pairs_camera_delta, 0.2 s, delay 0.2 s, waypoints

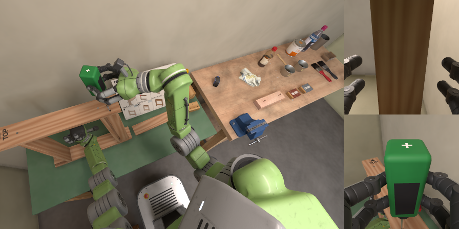R -236 -92 488, -97 0 23, 9 -91 39, 34, tips 18 -21 144, 18 30 147, -18 29 147, -18 -22 143. L -448 42 672, 12 -44 -89, -42 -84 35, 105, tips 18 60 147, 18 -60 147, -18 -60 147, -18 60 147. Base. Camera 1035, 11 -43 -90

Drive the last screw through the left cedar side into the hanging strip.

R: position x=-2 y=+5 z=+12 rotation rx=-0.4 ry=-0.3 rz=+0.0 grip=-14 thumb thumb_x=+0 thumb_y=+38 thumb_z=-22 index index_x=-1 index_y=-59 index_z=-40 middle middle_x=+0 middle_y=-57 middle_z=-38 ring ring_x=+0 ring_y=+50 ring_z=-36 | L: position x=+0 y=+0 z=+0 rotation rx=+0.0 ry=+0.0 rz=+0.0 grip=-1 thumb thumb_x=+0 thumb_y=+0 thumb_z=+0 index index_x=+0 index_y=+0 index_z=+0 middle middle_x=+0 middle_y=+0 middle_z=+0 ring ring_x=+0 ring_y=+1 ring_z=+0 | base forward=+0 left=+0 turn_left=+0.0
